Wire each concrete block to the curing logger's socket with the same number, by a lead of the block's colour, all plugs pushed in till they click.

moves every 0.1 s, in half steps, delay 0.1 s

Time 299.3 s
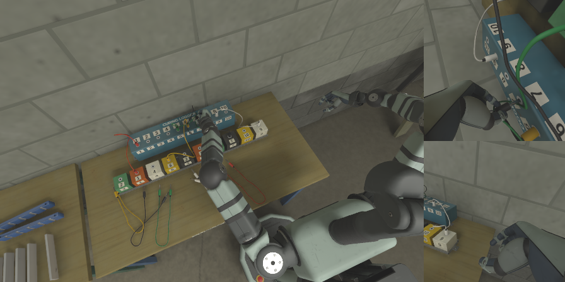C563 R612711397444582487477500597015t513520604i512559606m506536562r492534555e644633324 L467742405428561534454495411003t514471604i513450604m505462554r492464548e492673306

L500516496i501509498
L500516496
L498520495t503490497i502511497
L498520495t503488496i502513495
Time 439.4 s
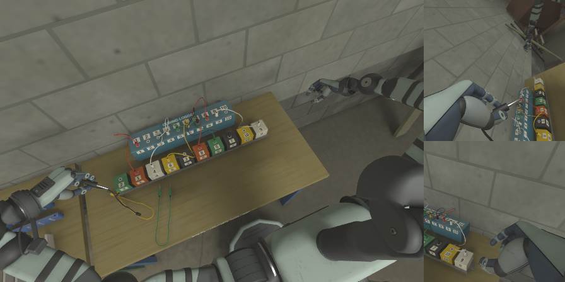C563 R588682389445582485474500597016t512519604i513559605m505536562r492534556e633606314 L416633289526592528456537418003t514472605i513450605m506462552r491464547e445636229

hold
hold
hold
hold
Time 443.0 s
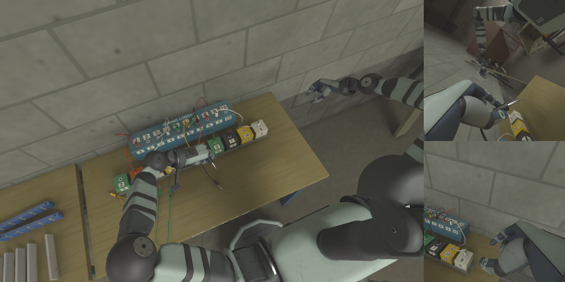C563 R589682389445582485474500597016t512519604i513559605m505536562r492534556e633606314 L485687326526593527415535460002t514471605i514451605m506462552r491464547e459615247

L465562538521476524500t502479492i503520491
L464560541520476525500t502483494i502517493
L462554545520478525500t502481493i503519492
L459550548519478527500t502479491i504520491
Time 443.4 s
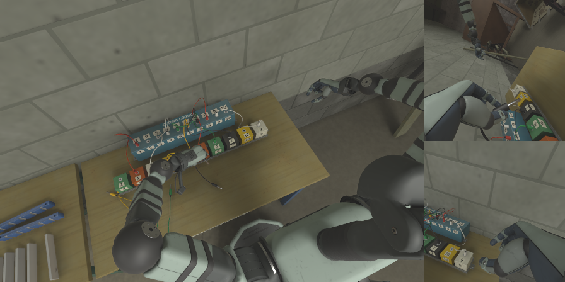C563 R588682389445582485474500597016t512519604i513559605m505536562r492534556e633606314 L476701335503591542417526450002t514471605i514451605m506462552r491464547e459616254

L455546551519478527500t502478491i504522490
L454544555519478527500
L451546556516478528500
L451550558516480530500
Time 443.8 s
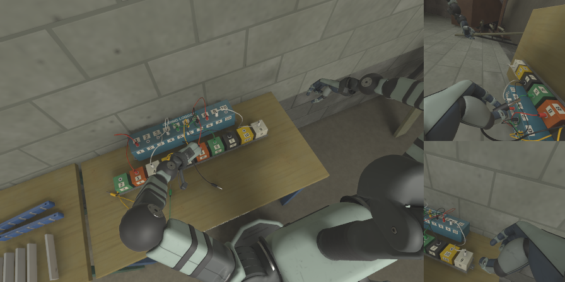C563 R589682389445582485474500597016t512519604i513559605m505536562r492534556e633606314 L466709346481584551421518442002t515471605i513451605m506462552r491464547e459621265

L451558558516484530500
L451566556514486529500
L456580549514488529500
L464590541513492527500
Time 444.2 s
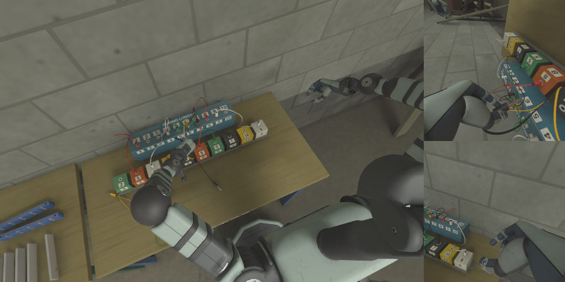C563 R589682389445582485474500597016t512519604i513559605m505536562r492534556e633606314 L454725360455570556425506434002t515471605i513451605m506462552r491464547e459634278

L473592528509496521500
L485586515505498513500
L493570506504500506500t501479492i504520491
L498552499t500486495i502514494e495558513
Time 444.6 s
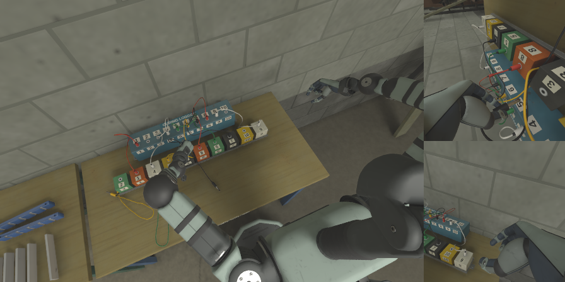C563 R588682389445582485474500597016t512519604i513559605m505536562r492534556e633606314 L450743364447562558426501433002t514471605i513451605m506462552r491464547e459651287

L501530498t500490497i502510497e496534505
hold
Lt500488496
Li502511496
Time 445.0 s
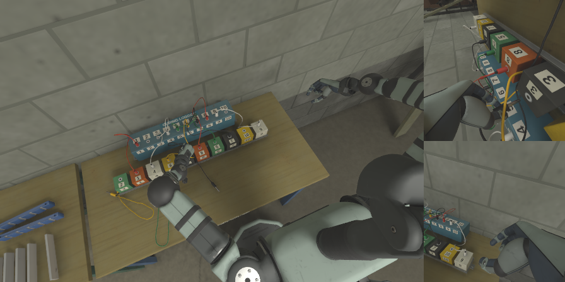C563 R589682389445582485474500597016t512519604i513559605m505536562r492534556e633605314 L450747364447562559426501433003t514472605i514450606m506462552r491464547e458655287

hold
hold
L500498496
L498498495
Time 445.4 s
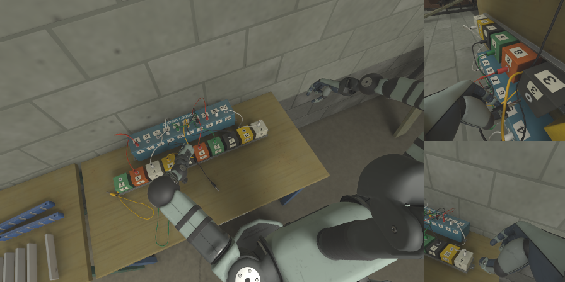C563 R589682389445582485474500597016t512519604i513559605m505536562r492534556e633606314 L450747364447562559426501433003t514471605i514450606m506462552r491464547e458655287

hold
hold
hold
L502506496
L500512494
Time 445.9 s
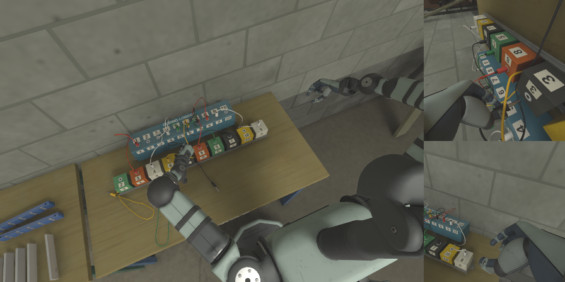C563 R589682389445582485474500597016t512519604i513559605m505536562r492534556e633606314 L449747364447562559426501433003t514471605i514450606m506462552r491464547e458655287

L500518496
L499518497
L501514498
L501510498
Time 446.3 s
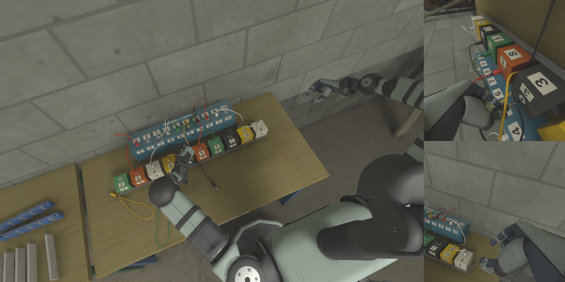C563 R589682389445582485474500597016t512519604i513559605m505536562r492534556e633606314 L449751364448562559426501433003t514471605i514450606m506462552r491464547e458658288

hold
hold
hold
L500500496504500500500
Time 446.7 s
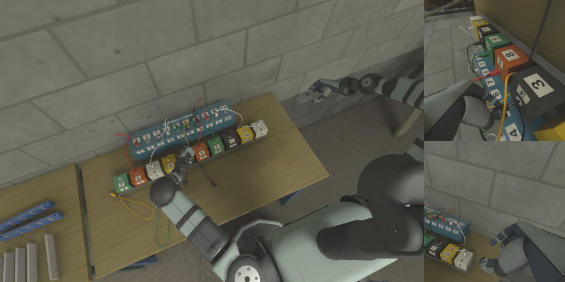C563 R589682389445582485474500597016t512519604i513559605m505536562r492534556e633605314 L450752364448562559426501433003t514471605i514450606m506462552r491464547e458659288

L500504494508500501500
L500510496t500489497
L502514496
L501512498
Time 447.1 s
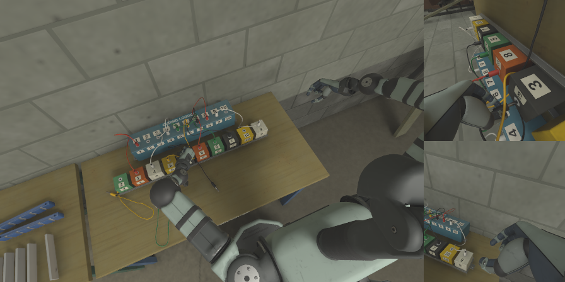C563 R589682389445582485474500597016t512519604i513559605m505536562r492534556e633605314 L450754363447559561426503433003t513472605i514450605m506462552r491464547e458662288

L502514496
L500516496t501486495i501513495
L499518493t502484494i502515494
Lt503482494i503517494
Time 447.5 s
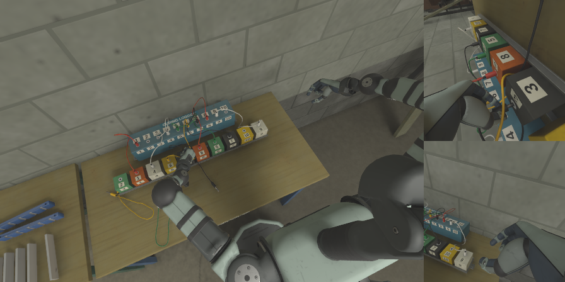C563 R589682389445582485474500597016t512519604i513559605m505536562r492534556e633606314 L450756363447559561426503433002t511471605i513450605m506462552r491464547e458665288

Lt503481493i503519493
L498506495t504479492i504521491
hold
hold
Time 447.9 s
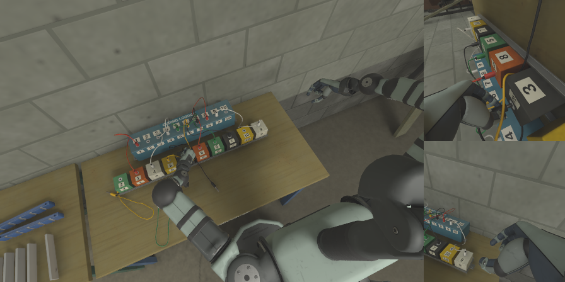C563 R589682389445582485474500597016t512519604i513559605m505536562r492534556e633606314 L450756363447559561426503433002t511470604i513450606m506462552r491464547e458665288

L498502495i504521491
L498498495t503486495i503514494m500500502r500501502
L498498495t502499498i501501498m500501506r500502505
Lt501508500i500492500m500501508r500501506
L500498496t500510500i499491500r500502507
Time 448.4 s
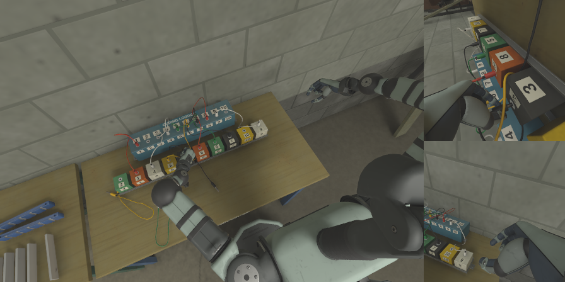C563 R589682389445582485474500597016t512519604i513559605m505536562r492534556e633606314 L450756363447559561426503433006t513473604i514446605m506464559r491465551e458664288

L500496496t500511500i499492500m500500504r500501505
L500486500498500499500t500509500i499496500
L499478502494500498500t500506500i500499500m499500502
L499472502492500499500i500501500
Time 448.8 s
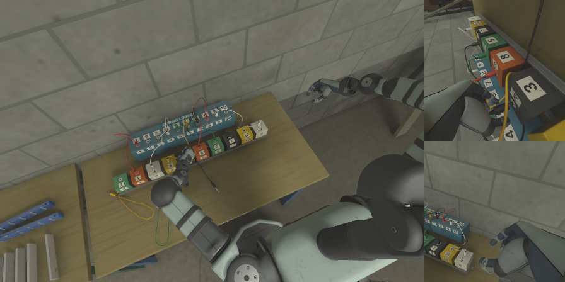C563 R589682389445582485474500597016t512519604i513559605m505536562r492534556e633605314 L449753363448561559426502433019t513483604i513440605m505464562r491466555e458661288

L500476500490500498500t500500501
L502484501494500498500t500497500
L501494498
Lt500497500
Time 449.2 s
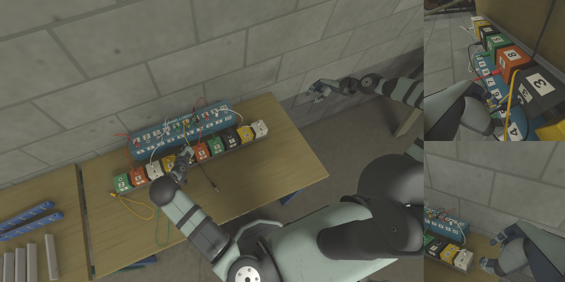C563 R589682389445582485474500597016t512519604i513559605m505536562r492534556e633606314 L449750363448564557426500433017t513481604i513441605m505464562r491466555e458657288

hold
L501498498
L501496503
L500494504t500498500i500501500
L500496504t500495500i500505500
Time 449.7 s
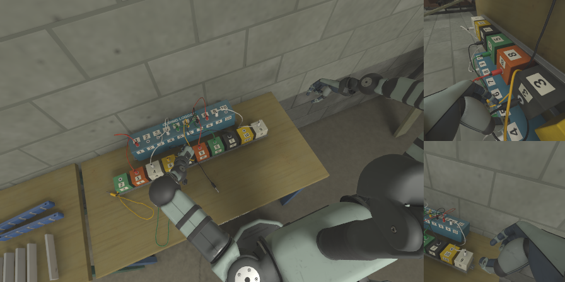C563 R589682389445582485474500597016t512519604i513559605m505536562r492534556e633605314 L449750364448564557426500433015t513480605i513441605m505464562r491466555e458657288

hold
L501500498t500495500i500505500
Lt500496500i500505500
Lt500495500i500505500
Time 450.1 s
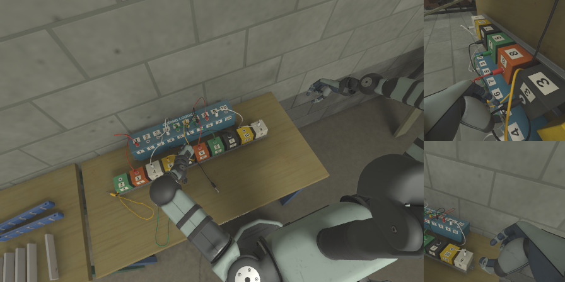C563 R589682389445582485474500597016t512519604i513559605m505536562r492534556e633605314 L449750364448564557426500433007t513475605i513446605m505464562r491466555e459657289

Lt499495500i500505500
Lt499495500i500505500
L499500497t500495500i501505500
Lt500495500i501506500
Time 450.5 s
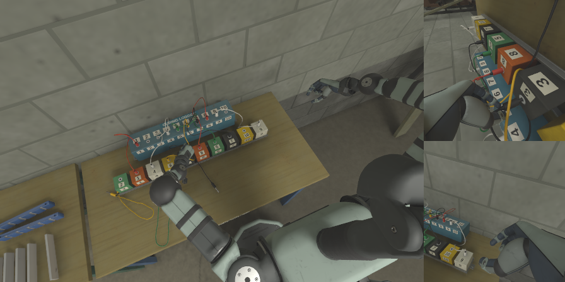C563 R589682389445582485474500597016t512519604i513559605m505536562r492534556e633605314 L449750364448564557426500433000t512470605i513451606m505464562r491466555e459657289

Lt501494500i501506500
L502508496t500497499i500503499
L501518492t501489496i501511496m501500498r500500499
L503526488t502483494i503516494m501500497r500500497
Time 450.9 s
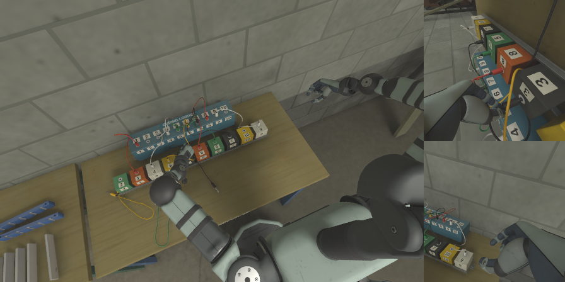C563 R589682389445582485474500597016t512519604i513559605m505536562r492534556e633605314 L449751364448563557426501433000t511468605i514455606m505464562r491466555e459658289

L500534485t503481493i503517493
L501544481t504479492i504519491m500500497
L501550477t505478491i504521490m500500497r500500498e494538498
L504550476t506477490i505524488r500500498
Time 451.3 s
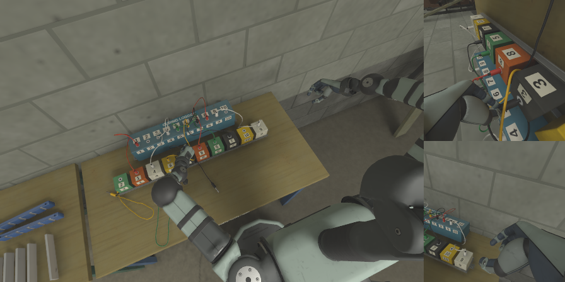C563 R589682389445582486474500597016t512519604i513559605m505536562r492534556e633606315 L449753364448562559426502432000t510465604i514455606m506463559r491466553e458662289

L504544474t505478490m500500497r500500498
L507542473r500500498
L506542474m500500497r500499498
L505530483
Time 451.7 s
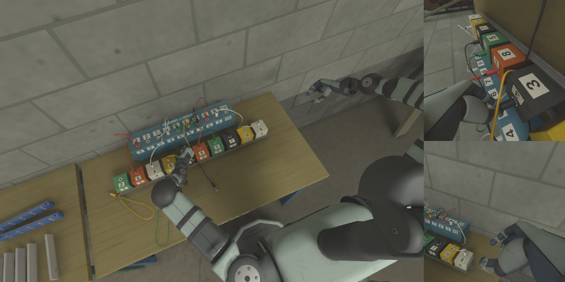C563 R589682389445582486474500597016t512519604i513559605m505536562r492534556e633606314 L449754364447561560426503432000t509463604i513454606m506463555r491466550e457663288

L505518489r500499498
L504506495m500499498r500499498
L505496498
L505494498
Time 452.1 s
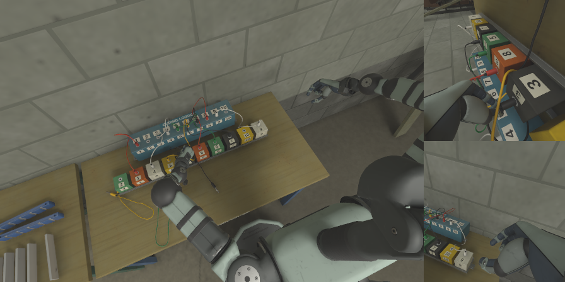C563 R588682389445582485474500597016t512519604i513559605m505536562r492534556e633606314 L449754365448563558426501433000t510463604i514456606m506463553r491465548e458661289

hold
hold
L505494493i504522489r500499499
Lt503487495i503514494m500500502r500500501
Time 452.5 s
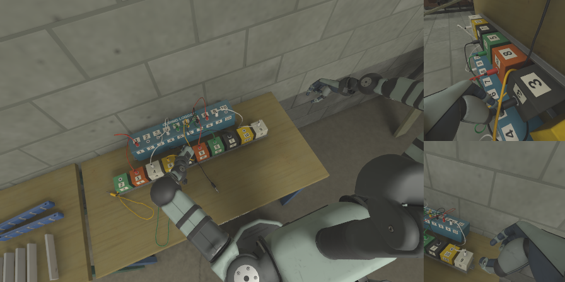C563 R588682389445582485474500597016t512519604i513559605m505536562r492534556e633606314 L449754365448564557426500433000t511464604i514457605m506462552r491465547e458660289

L506496496t502504499i500497499m500500505r500501504
Lt501515500i499486500m500501509r501503506
Lt501517500i499484500r500502506
L504496495t501516500i499484500r500500505
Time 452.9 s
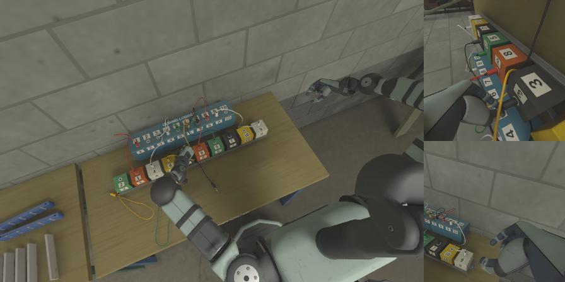C563 R588682389445582485474500597016t512519604i513559605m505536562r492534556e633606314 L449753365448564557426500433001t512471604i513451605m506463559r492466551e458660289

L498488499t500507500i499493500
L495474502t500501500i500499500m500500501r500500502
L494460498
L496452490499498497500
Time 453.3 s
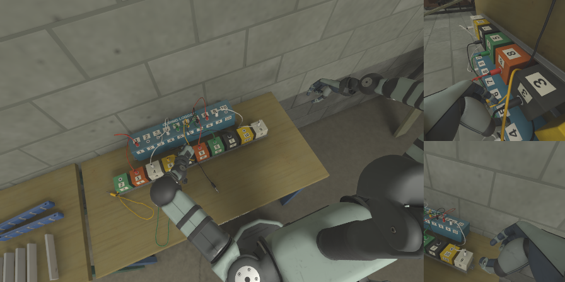C563 R588682389445582485474500597016t512519604i513559605m505536562r492534556e633606314 L449748365448564557426500433016t513481604i513441605m506464562r491466556e458656288

L497448486497494490500
L495446485497488481500
L492446484496482472500
L492448484496478468500e485460463
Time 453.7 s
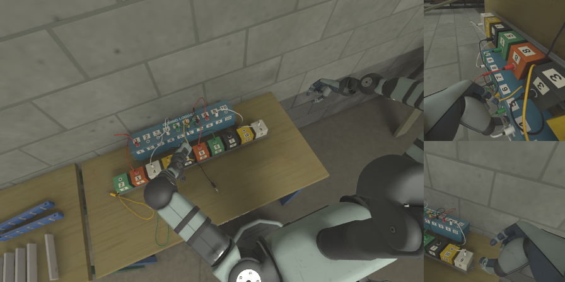C563 R589682389445582485474500597016t512519604i513559605m505536562r492534556e633606314 L448739362451570553431506428015t513480604i513441605m506464562r491467556e457645283

L492448482496478468500e484462459
L495448481496478468500
L496448479496478468500
L496448479496478468500
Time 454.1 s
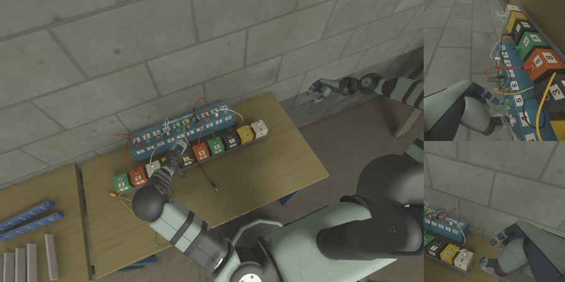C563 R588682389445582485474500597016t512519604i513559605m505536562r492534556e633606314 L446727358463583542449519416015t513480604i513441605m506464562r491467556e454637274

L494448478496478468500
L492450477493480469500
L494450478493480469500
L494450478496478468500
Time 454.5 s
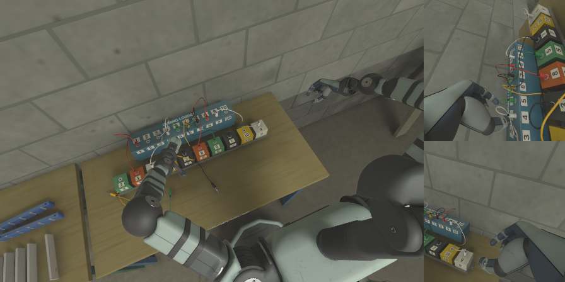C563 R589682389445582485474500597016t512519604i513559605m505536562r492534556e633606314 L446718354475590535465525410015t513480604i513441605m506464562r491467556e453630265

L495450476496478468500
L494452474496478468500
L495452474495478470500
L496452472495478470500
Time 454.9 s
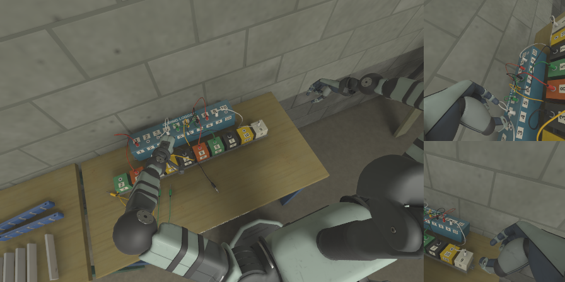C563 R588682389445582485474500597016t512519604i513559605m505536562r492534556e633606314 L445708349492595529487528405015t513480604i513441605m506463562r491467556e453625255

L498452473494480467500
L496454472496480468500
L496454472496478468500
L498456469494478467500
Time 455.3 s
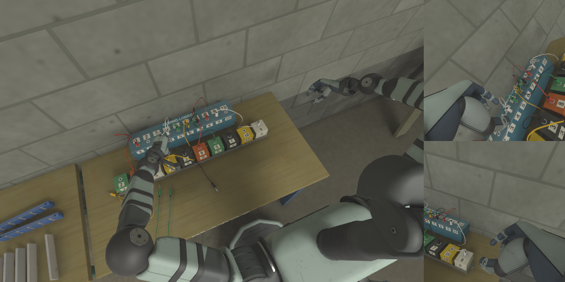C563 R588682389445582485474500597016t512519604i513559605m505536562r492534556e633606314 L444699344510596526508525404015t513480604i513441605m506463562r491467556e453622246

L500456468494478467500
L500456468495478470500e498498456
L503458467495480470500
L505460466496480468500
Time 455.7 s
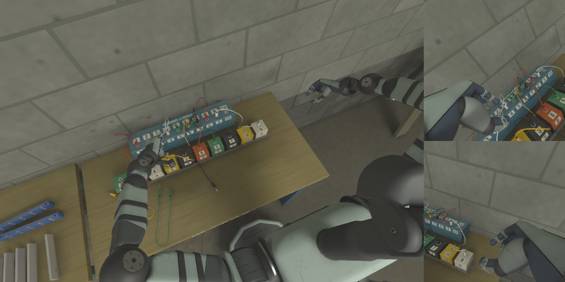C563 R588682389445582485474500597016t512519604i513559605m505536562r492534556e633606314 L445688337530592526531516406015t513480604i513441605m506463562r491467556e453621236

L505466466496478468500
L508474469495478470500e480534455
L509482473496482472500e451588452
L506488479496486477500e454588464
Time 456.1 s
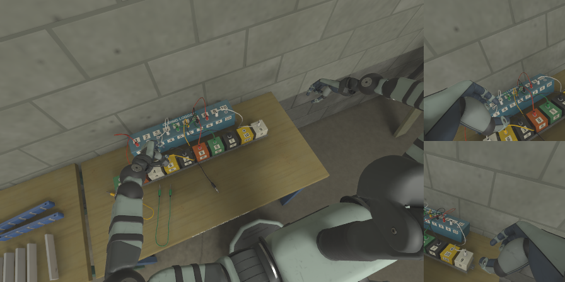C563 R589682389445582485474500597016t512519604i513559605m505536562r492534556e633606314 L447683332544585528546506412015t513480604i513441605m506463562r491467556e448630225

L500494485496490488500e480546485
L500498494e496508498
L504498500500500500500
hold
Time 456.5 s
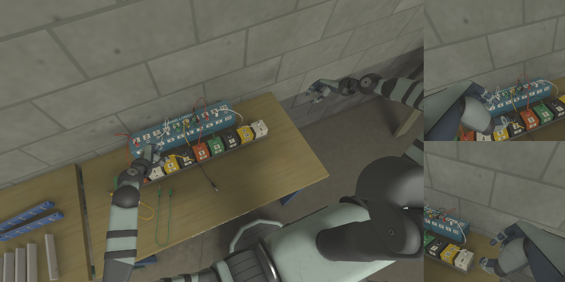C563 R588682389445582485474500597016t512519604i513559605m505536562r492534556e633606314 L447682330549582530552500414015t513480604i513441605m506463562r491467556e446636223

L503500497
R502506496e499510502 L500508496e501504503
R499520497e499522502 L499520497e501518503
R501534498e499538502 L501534498e500534504
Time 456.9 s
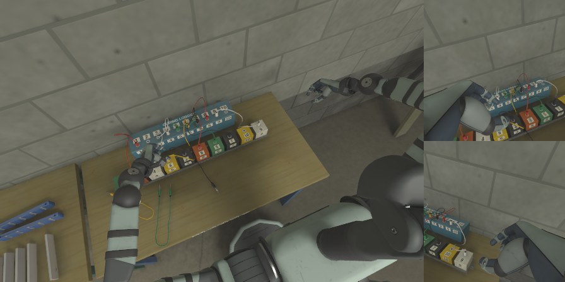C563 R589683389445582485474500597016t512519604i513559605m505536562r492534556e633608314 L447683329549582530551500414015t513480604i513441605m506463562r491467556e446638223

R503546499e500546504 L503546499e498544504
R503556499e501550509 L503556499e497548503
R501550498e499546508 L503548499e498544504
R502542496e498544504 L502542496e499540502
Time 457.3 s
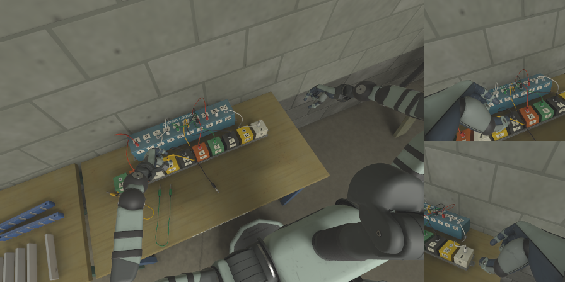C563 R588694389445582485474500597016t512519604i513559605m505536562r492534556e633617315 L447694330549582530551500414015t513480604i513441605m506463562r491467556e445647223

R502538496e499542502 L502538496e501540503
R502538496e499542502 L502536496e501540503
R501538498e499542502 L501538498e500540504
R503542499e498544504 L501542498e500540504
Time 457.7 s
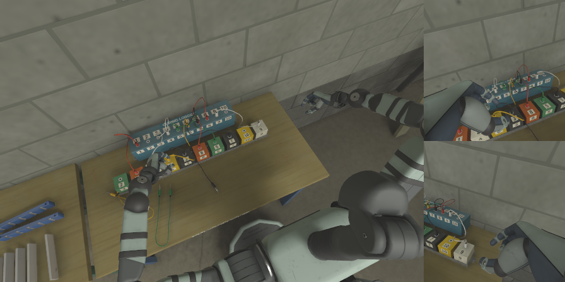C563 R588702389445582485474500597016t512519604i513559605m505536562r492534556e633626315 L447702329549582530551500414015t513480604i513441605m506463562r491467556e445656223

R503540499e499544502 L503540499e501540503
R501536498e498542499 L503536499e501540503
R501526498e498538495 L502526496e503536503
R501514498e499524497 L502514496e501520503
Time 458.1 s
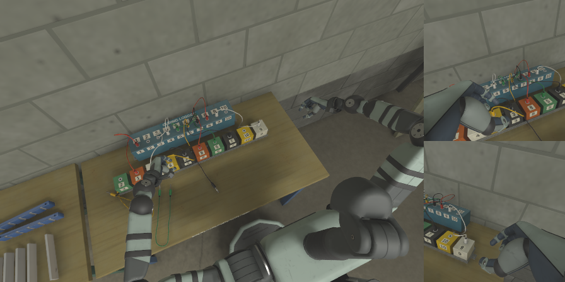C563 R588711389445582485474500597016t512519604i513559605m505536562r492534556e633635315 L447711330549582530551500414015t513480604i513441605m506463562r491467556e446665223

hold
hold
hold
hold
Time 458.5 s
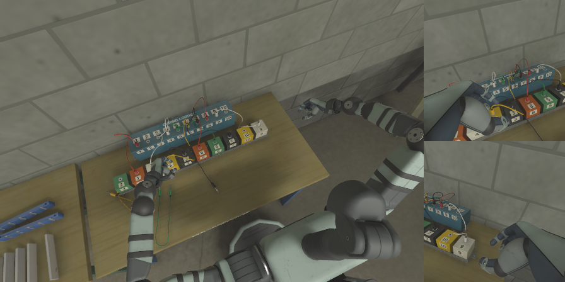C563 R588712389445582485474500597016t512519604i513559605m505536562r492534556e633636314 L447712330549582530551500414015t513480604i513441605m506463562r491467556e446665223

hold
Le495512502
Le486530503
Le483538504
Le485536505
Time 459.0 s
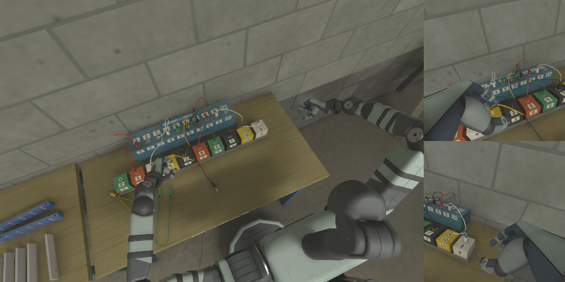C563 R588712389445582485474500597016t512519604i513559605m505536562r492534556e633636314 L447712330549582530551500414015t513480604i513441605m506463562r491467556e443671223

Le488532508
L501498498e489530506
R503500497 Le490528509
Le493522508
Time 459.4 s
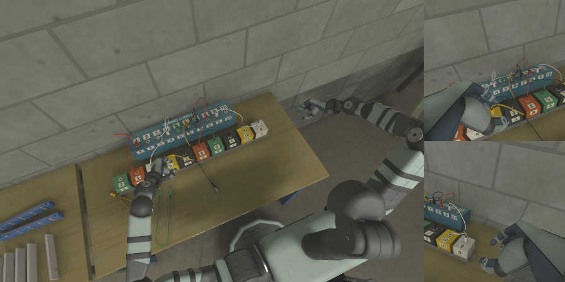C563 R588712389445582485474500597016t512519604i513559605m505536562r492534556e633636314 L447712330549582530551500414015t513480604i513441605m506463562r491467556e441677225

Le493524508
hold
Le494518508
Le494520508
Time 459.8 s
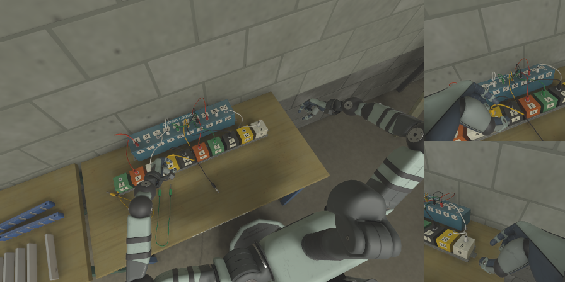C563 R588712389445582485474500597016t512519604i513559605m505536562r492534556e633636314 L447712330549582530551500414015t513480604i513441605m506463562r491467556e440682226

Le494520508
L502494494
L509486484
L521478476500502500500
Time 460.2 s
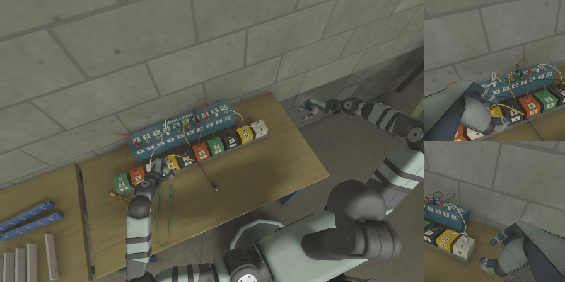C563 R588712389445582485474500597016t512519604i513559605m505536562r492534556e633636314 L448711328549582530551500414015t513480604i513441605m506463562r491467556e439684226

L537484472500514500500
L554498474500526500500
L557518487499534497500
L552536500500538496500
